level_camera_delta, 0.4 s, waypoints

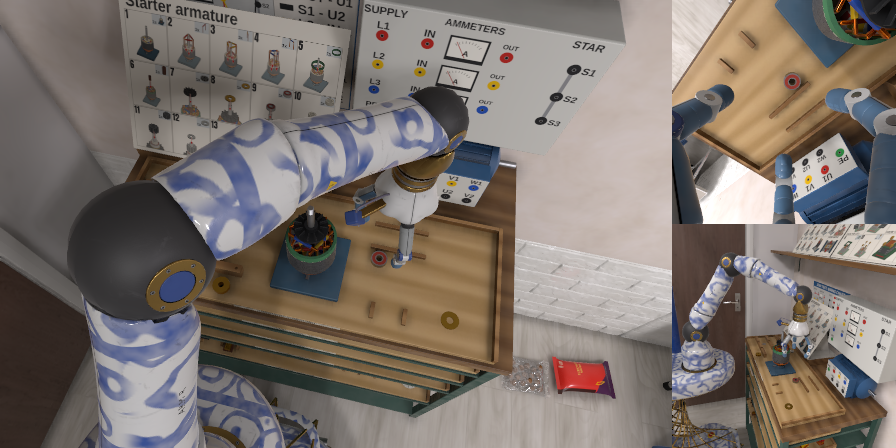R 116 616 335, -3 100 0, -5 -1 100, 86, tips 0 -56 147, 42 24 147, -42 24 147. Base. Camera 797, 4 87 48, 100 -4 0

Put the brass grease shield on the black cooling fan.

R577562457500501498465t500515496i482490486m518490486
